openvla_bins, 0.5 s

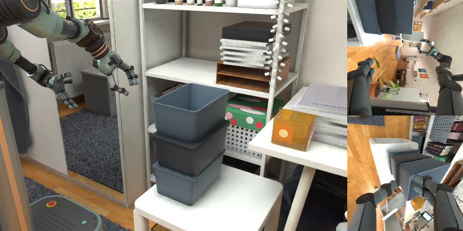R -160 -103 1144, 52 68 52, 40 -73 55, 34, tips 0 -26 146, 12 25 147, -12 25 147. L -448 -107 1401, 74 31 -60, 2 -89 -45, 126, tips 0 75 145, 12 -74 147, -12 -74 147. Camera 1282, -1 -92 -39

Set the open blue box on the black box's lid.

126 128 128 127 128 128 69 128 128 128 128 128 128 128 128 128 128 128 128 128 128 128 255 128 128 128 128 128 128 128 128 128
